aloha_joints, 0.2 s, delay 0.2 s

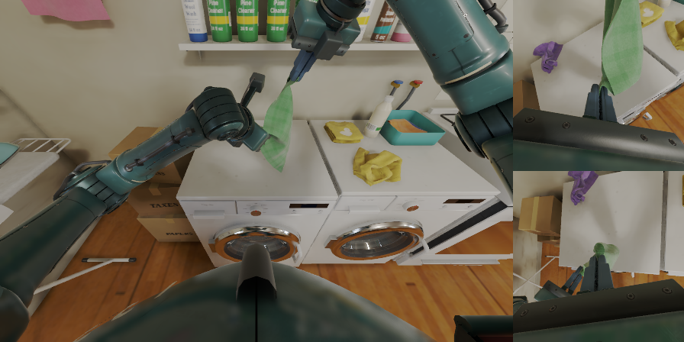R joints 94 27 -55 91 76 -100 46, 543 -92 1240, 46 26 -85, 25 -95 -16, 2. L joints 65 19 -58 117 30 -94 25, 509 3 1108, 75 -25 -62, -57 -73 -38, 2. Torso joints 429. Base. Head 0 45. Camera 111 0 1359, 71 0 -71, 0 -100 0
[1.140, 0.339, -1.013, 2.050, 0.527, -1.641, 0.434, 0.02, 1.639, 0.478, -0.955, 1.581, 1.332, -1.737, 0.804, 0.02, 0.429, 0.000, 0.000, 0.000, 0.000, 0.784]

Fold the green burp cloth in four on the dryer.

[1.194, 0.384, -0.962, 2.056, 0.720, -1.706, 0.294, 0.00, 1.551, 0.532, -0.873, 1.649, 1.392, -1.713, 1.078, 0.00, 0.429, 0.000, 0.000, 0.000, 0.000, 0.784]
